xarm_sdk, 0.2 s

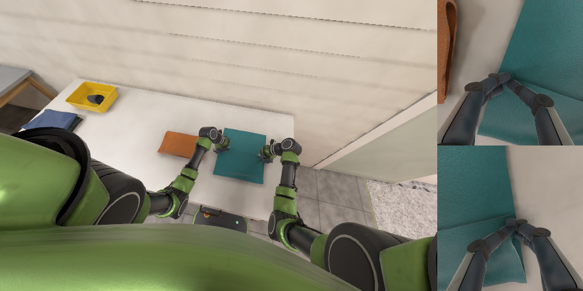R 506 -175 829, 6 1 -100, -8 -100 -1, 0, tips 0 -3 146, 12 2 147, -12 12 147. L 508 87 828, 7 0 -100, 29 -96 1, 0, tips 0 3 145, 12 -9 148, -12 -18 145. Base. Camera 97 14 1658, 47 11 -88, 22 -97 0
right.set_servo_cartesian([505.9, -175.2, 828.7, -179.4, -3.6, -4.5])
right.set_gripper_position(0)
right.move_thumb(0.0, -2.8, 145.8)
right.move_index(11.5, 2.0, 147.2)
right.move_middle(-11.5, 11.9, 146.9)
left.set_servo_cartesian([507.9, 86.7, 828.3, 179.1, -3.7, 16.6])
left.set_gripper_position(0)
left.move_thumb(0.0, 2.8, 145.2)
left.move_index(11.5, -8.6, 148.1)
left.move_middle(-11.5, -18.2, 144.9)
base.move(0.0, 0.0, 0.0)

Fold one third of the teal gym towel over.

right.set_servo_cartesian([506.0, -177.6, 828.0, -179.7, -2.6, -4.9])
right.move_thumb(0.0, -3.8, 144.8)
right.move_index(11.5, 3.0, 146.2)
right.move_middle(-11.5, 10.9, 145.9)
left.set_servo_cartesian([509.0, 88.7, 827.7, 179.2, -2.6, 17.1])
left.move_thumb(0.0, 3.8, 144.2)
left.move_index(11.5, -5.7, 146.1)
left.move_middle(-11.5, -21.2, 145.9)
base.move(-0.1, 0.0, 0.0)
